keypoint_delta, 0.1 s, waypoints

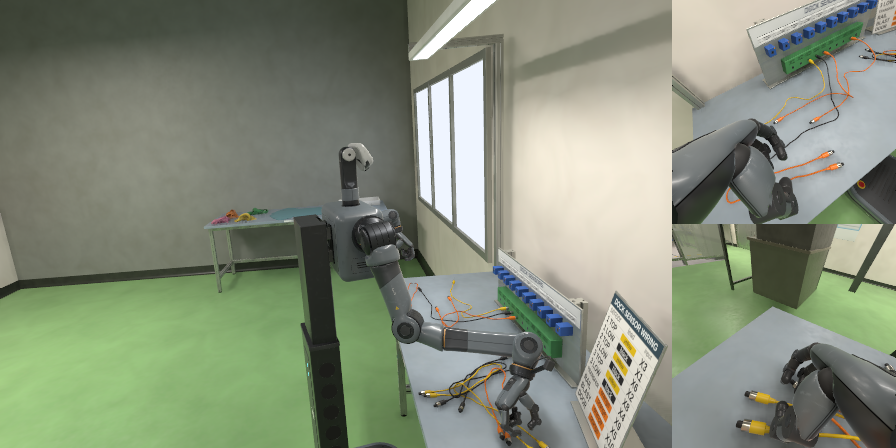R 426 808 951, 25 89 -38, -97 20 -16, 12, tips 18 26 108, 26 66 109, 6 43 75, -13 40 67. L 270 646 1982, -35 90 -26, -94 -32 15, 12, tips 17 -26 107, 26 -66 109, 6 -44 75, -13 -41 67. Base. Camera 849, -2 22 98, 100 9 0

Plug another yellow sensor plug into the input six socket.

R499500501506499500497501499t500499500i500501500m500500499r500501500 L499500500497500500505502499t500501500i500500500m500500500r500500499 B500500500
